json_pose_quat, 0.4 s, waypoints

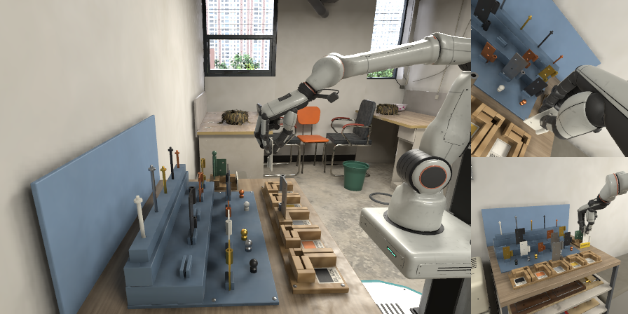R 524 -70 127, 10 -17 -98, 99 1 10, 0, tips 21 58 176, 34 76 178, 9 77 178, -15 60 80, -31 60 72. Base. Camera 675 801 359, -3 -96 -29, -100 4 0
{"arm": {"position": [0.524, -0.070, 0.127], "rotation": [0.095, 0.703, 0.705, -0.024], "gripper": 0.000, "thumb": [0.021, 0.058, 0.176], "index": [0.034, 0.076, 0.178], "middle": [0.009, 0.077, 0.178], "ring": [-0.015, 0.060, 0.080], "little": [-0.031, 0.060, 0.072]}, "base": [0.000, 0.000, 0.000]}

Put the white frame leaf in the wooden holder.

{"arm": {"position": [0.517, -0.078, 0.081], "rotation": [0.096, 0.702, 0.705, -0.030], "thumb": [0.023, 0.081, 0.167], "index": [0.031, 0.064, 0.173], "middle": [0.008, 0.066, 0.172], "ring": [-0.015, 0.061, 0.080], "little": [-0.030, 0.059, 0.073]}}
